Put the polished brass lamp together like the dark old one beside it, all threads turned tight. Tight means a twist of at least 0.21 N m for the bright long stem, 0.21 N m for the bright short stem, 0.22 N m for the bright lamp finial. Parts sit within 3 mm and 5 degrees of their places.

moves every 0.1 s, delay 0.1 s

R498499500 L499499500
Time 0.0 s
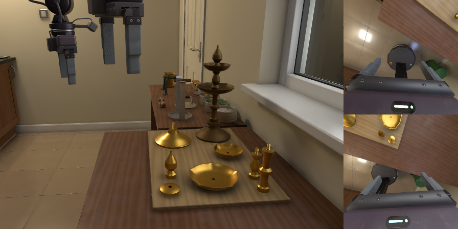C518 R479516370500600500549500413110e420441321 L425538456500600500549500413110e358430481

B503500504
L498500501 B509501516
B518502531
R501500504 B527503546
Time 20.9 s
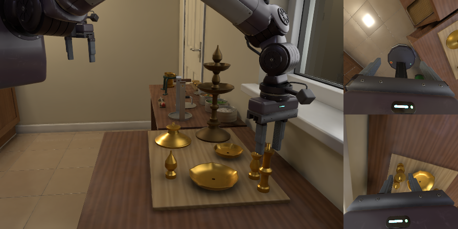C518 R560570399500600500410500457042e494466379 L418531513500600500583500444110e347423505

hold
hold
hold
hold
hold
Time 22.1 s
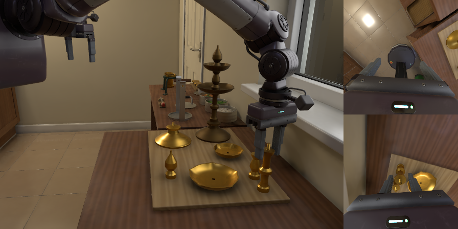C518 R560572399500600500410500457042e494467379 L418531513500600500583500444110e347423505

hold
R498499500500500500465
hold
hold
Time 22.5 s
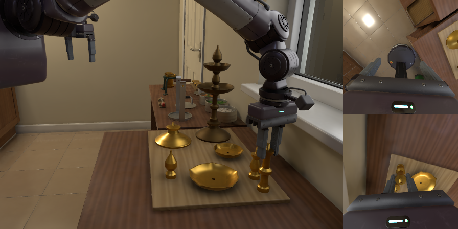C518 R560572399500600500410500457029e495467380 L418531513500600500583500444110e347423505

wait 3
R498490499
R496481500500499500500
R487474506500495499500
R473473512500491499500
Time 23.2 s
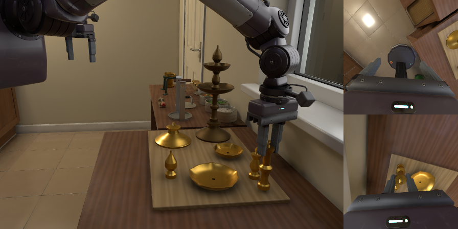C518 R560569399499600500410499456029e494465379 L419531513500600500583500444110e347423505

R458477517500487500500e481478488
R449483521500484501500
R445487524500483501500
R446487526500482500500
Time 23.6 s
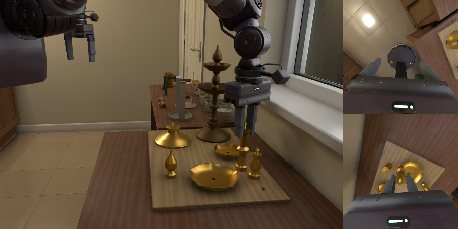C518 R541560408500600499422500438029e482452373 L418531513500600500583500445110e347422505

R449487530500481500500
R452486536500481501500
R458485542500481501500
R466485547500480501500
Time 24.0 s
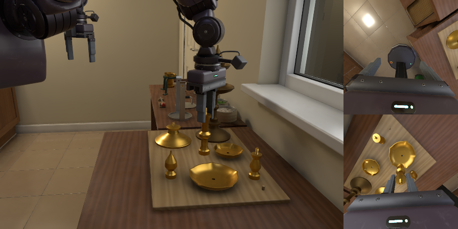C518 R522555420500600499440499420029e477447373 L418531513500600500583500444110e348422505

R474486553500480500500
R481487556501481500500
R488487558501481501500
R493486558500482500500
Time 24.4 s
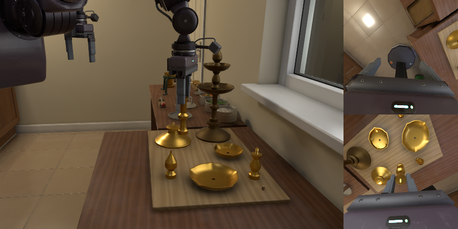C518 R510550443500600499466499406029e483447381 L418531513500600500583500444110e348422505

R494486559500483500500
R494488556501484500500
R495497543501487500500
R496506528501491500500
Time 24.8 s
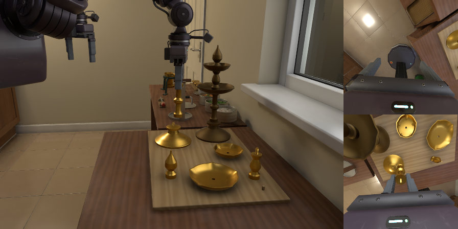C518 R508545470500600498494498400029e488442407 L418531514500600500583500444110e348422505

R498510513
R500509502
R500504499
hold
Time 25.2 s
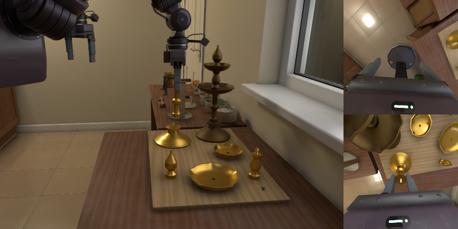C518 R507550476500600499500499400029e489443411 L419531513500600500583500444110e348422505

hold
R498498500
hold
hold
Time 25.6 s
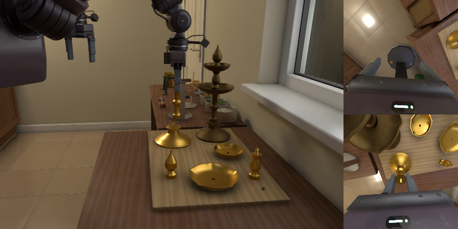C518 R507550476500600499499499400029e489443412 L418531514500600500583500444110e348422505

hold
hold
R495501499500497500500
R492504499500495500500
R492505499500495499500
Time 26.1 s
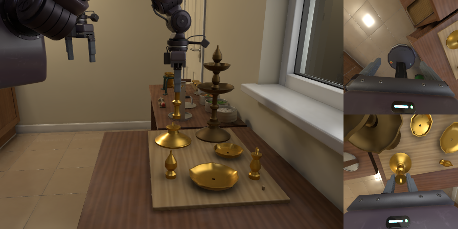C518 R507551476500600499501499400029e490443412 L418531513500600500583500444110e348422505

R493504500500496499500
R494504499500497500500
R497503499
R499503499
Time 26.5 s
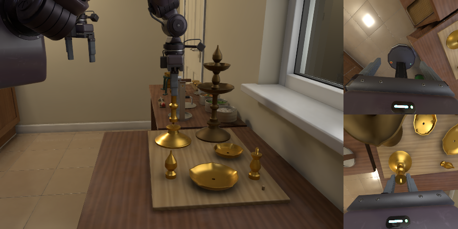C518 R504554475500600499507499400029e490443412 L418531514500600500583500444110e348422505

R499503500
R498504500
R498505499
R499503499
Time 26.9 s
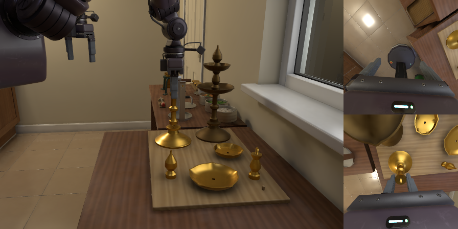C518 R505556475500600499507499400029e491444413 L418531513500600500583500444110e348422505

R499500499
hold
hold
R499500499500525500500
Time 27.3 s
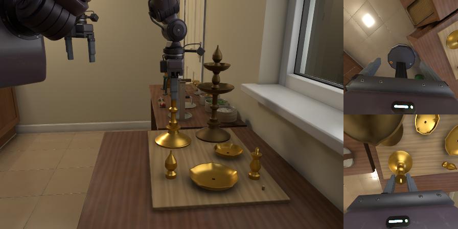C518 R504557476500600499508499400029e491445414 L418531513500600500583500445110e348422505

R499500499500549500500
R499500499500558500500
R499500499500559500500
R498500499500558500500
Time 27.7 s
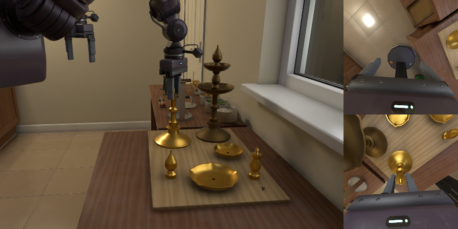C518 R504557476499600499442499419029e493448412 L418531513500600500583500444110e348422505

R498500499500558500500e510516494
R498500499500559500500
R498500499500559500500
R498500499500558500500
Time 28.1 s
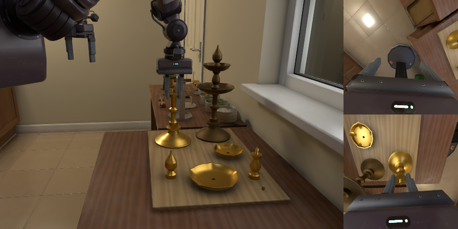C518 R504557476499600500400499493029e497454409 L419531513500600500583500444110e348422505

R498500499500558500500
R499500499500559500500
R499500499500558500500e506513497
R499500499500558499500
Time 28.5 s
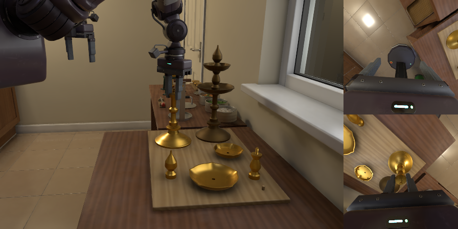C518 R504557476499600501432499573029e499458406 L418531514500600500583500445110e348422505

R499500499500559499500
R499500499500558500500
R499500499500558500500
R499500499500559500500e500500505
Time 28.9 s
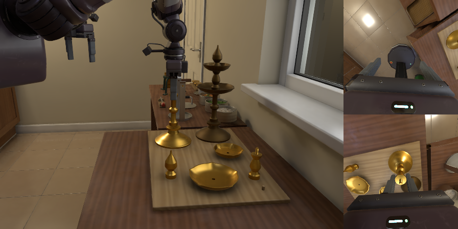C518 R504557476500600501513499599029e501462405 L418531514500600500583500445110e348422505

R499500499500559500500
R499500499500558500500
R499500499500558500500e499497506
R499500499500559500500
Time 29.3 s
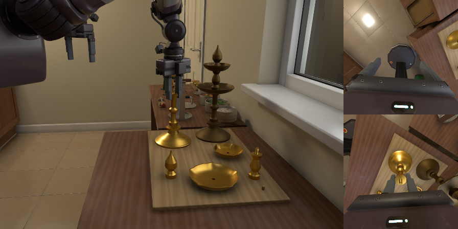C518 R504557476501600501585499553029e501463405 L418531514500600500583500445110e348422505

R499500499500558500500
R499500499500558500500e499497506
R499500499500559500500
R499500499500558500500
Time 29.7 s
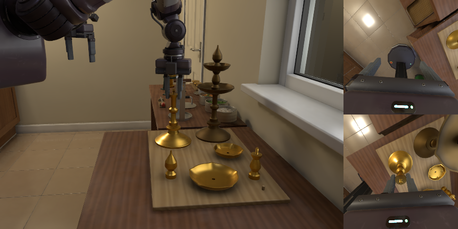C518 R504557476501600500595499468029e501462406 L418531513500600500583500444110e348422505

R499502499500555500513
R499502499500538500500
R499501499500519500500
R499501499500507500500
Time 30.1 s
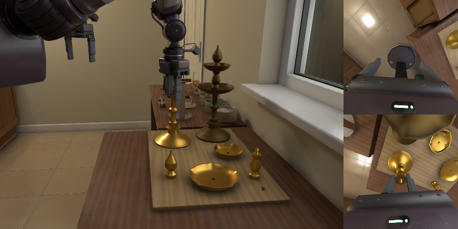C518 R504557476501600499552499415029e501463406 L418531513500600500583500444110e348422505

hold
hold
R498499500
hold
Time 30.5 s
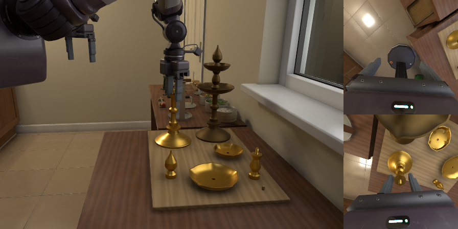C518 R505558475500600499551499414042e501463406 L419531513500600500583500444110e348422505

hold
hold
hold
R499499499500476500500
R498499499500452500500
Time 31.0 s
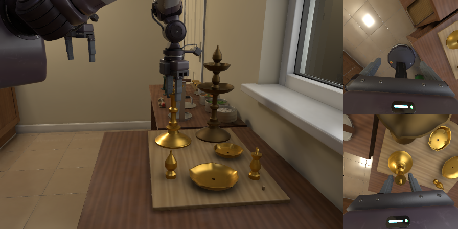C518 R505558476501600499551499414042e501463406 L418531513500600500583500445110e348422505

R498498500500444500500
R498498500500443500500e498495503
R499499500500443500500
R499499499500443500500
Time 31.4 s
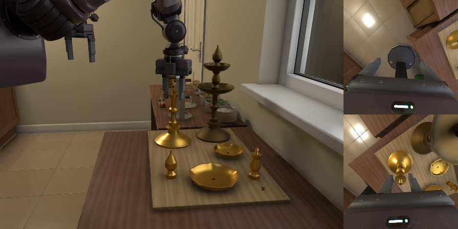C518 R504557476501600500597499475042e500461406 L418531513500600500583500444110e348422505

R499499499500443500500
R498499500500443500500
R498499500500443500500
R499498500500443500500
